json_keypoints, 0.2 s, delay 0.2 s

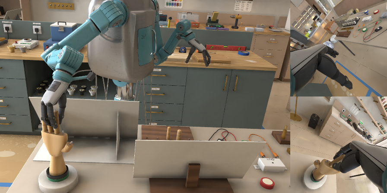R 98 -713 249, 3 -5 -100, -6 -100 4, 7, tips 15 33 124, 24 58 126, 6 53 124. L 370 176 277, 0 0 -100, -100 0 0, 96, tips 15 12 123, 21 -106 124, 4 -106 125. Base. Camera 645 -1321 686, -33 86 -39, 92 38 5
{"right": {"points": [95.1, -707.4, 369.0, 99.0, -699.3, 248.6, 97.3, -726.7, 249.8], "thumb": [15.3, 33.0, 124.0], "index": [24.5, 57.9, 126.0], "middle": [6.2, 53.0, 124.5]}, "left": {"points": [369.9, 176.5, 397.5, 311.9, 176.5, 277.5, 427.9, 176.5, 277.5], "thumb": [15.1, 12.0, 123.1], "index": [21.2, -105.7, 124.2], "middle": [4.1, -106.2, 125.3]}, "base": [0.0, 0.0, 0.000]}

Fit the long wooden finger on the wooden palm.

{"right": {"points": [95.7, -707.5, 379.9, 99.8, -696.0, 259.3, 97.8, -729.9, 260.8], "thumb": [15.4, 29.3, 124.1], "index": [24.4, 61.7, 125.6], "middle": [6.2, 56.9, 124.4]}, "left": {"points": [369.9, 176.3, 397.6, 311.8, 176.3, 277.6, 427.8, 176.3, 277.6]}}
